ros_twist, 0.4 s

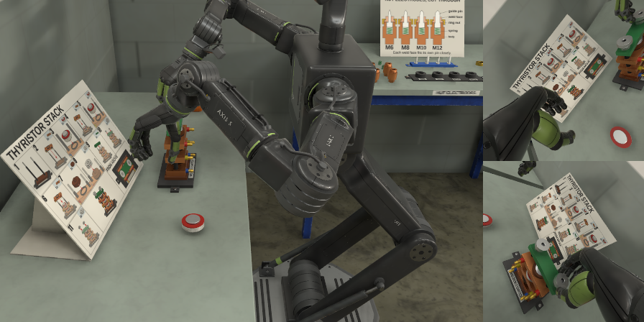R 428 -33 194, 2 -3 -100, 86 50 0, 24, tips 10 28 123, 22 66 125, 4 68 125, -12 61 122, -28 64 109. L 437 297 222, 2 7 -100, -91 42 1, 44, tips 15 -18 124, 21 -76 125, 4 -76 125, -12 -77 122, -28 -79 109. Base. Camera 291 1220 755, -3 -86 -51, -100 3 2

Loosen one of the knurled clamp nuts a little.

right_twist: {linear: {x: 0.002, y: -0.002, z: 0.000}, angular: {x: 0.00, y: 0.00, z: 0.00}}
right_gripper: {position: 0.032}
right_thumb: {thumb_x: 0.004, thumb_y: -0.098, thumb_z: 0.036}
right_index: {index_x: 0.002, index_y: 0.064, index_z: 0.018}
right_middle: {middle_x: -0.005, middle_y: 0.046, middle_z: 0.014}
right_ring: {ring_x: 0.000, ring_y: 0.012, ring_z: 0.000}
right_little: {little_x: 0.000, little_y: 0.013, little_z: 0.000}
left_twist: {linear: {x: 0.002, y: -0.002, z: 0.000}, angular: {x: 0.00, y: 0.00, z: 0.00}}
left_gripper: {position: 0.043}
left_thumb: {thumb_x: 0.000, thumb_y: 0.000, thumb_z: 0.000}
left_index: {index_x: 0.000, index_y: 0.000, index_z: 0.000}
left_middle: {middle_x: 0.000, middle_y: 0.000, middle_z: 0.000}
left_ring: {ring_x: 0.000, ring_y: 0.000, ring_z: 0.000}
left_little: {little_x: 0.000, little_y: 0.000, little_z: 0.000}
cmd_vel: {linear: {x: 0.000, y: 0.000}, angular: {z: 0.000}}
